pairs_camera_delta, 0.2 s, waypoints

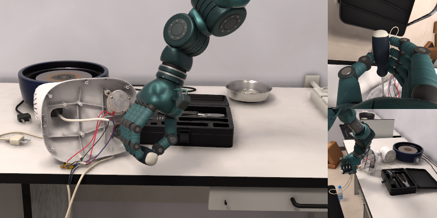R -42 82 1040, -36 93 1, -84 -32 -43, 24, tips 0 -24 145, 35 19 146, 12 19 146, -12 18 146, -35 15 146. Camera 510, 2 -94 -33

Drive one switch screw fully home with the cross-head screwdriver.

position x=-2 y=+0 z=-1 rotation rx=+3.7 ry=+1.6 rz=-7.9 grip=-15 thumb thumb_x=+0 thumb_y=+28 thumb_z=-11 index index_x=+0 index_y=-12 index_z=-4 middle middle_x=+0 middle_y=-14 middle_z=-5 ring ring_x=+0 ring_y=-10 ring_z=-4 little little_x=+0 little_y=-12 little_z=-5
